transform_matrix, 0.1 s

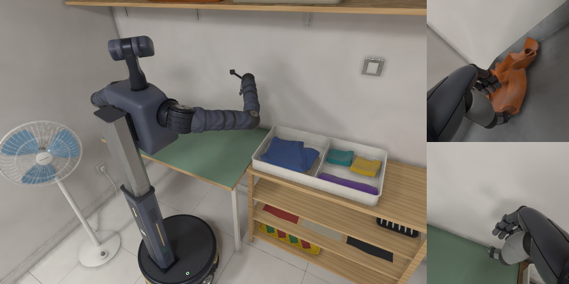R 699 -34 1112, 3 47 -88, 97 21 15, 21, tips 15 28 124, 21 65 125, 4 65 125, -13 65 121, -27 67 109. L 357 678 800, 38 37 -84, -71 -47 -53, 47, tips 15 -16 125, 21 -77 125, 4 -78 125, -13 -78 122, -28 -80 109. Base. Camera -480 -988 1880, 55 58 -60, 68 -73 -9
right matrix: -0.251 0.967 0.034 0.699 0.857 0.206 0.473 -0.034 0.451 0.148 -0.880 1.112; gripper: 0.021; thumb: 0.015 0.028 0.124; index: 0.021 0.065 0.125; middle: 0.004 0.065 0.125; ring: -0.013 0.065 0.121; little: -0.027 0.067 0.109
left matrix: 0.593 -0.709 0.382 0.357 -0.801 -0.468 0.375 0.678 -0.087 -0.528 -0.845 0.800; gripper: 0.047; thumb: 0.015 -0.016 0.125; index: 0.021 -0.077 0.125; middle: 0.004 -0.078 0.125; ring: -0.013 -0.078 0.122; little: -0.028 -0.080 0.109
base: 0.000 0.000 0.000

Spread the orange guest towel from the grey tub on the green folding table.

right middle: 0.004 0.066 0.125
left matrix: 0.593 -0.708 0.383 0.366 -0.800 -0.468 0.375 0.679 -0.087 -0.529 -0.844 0.799
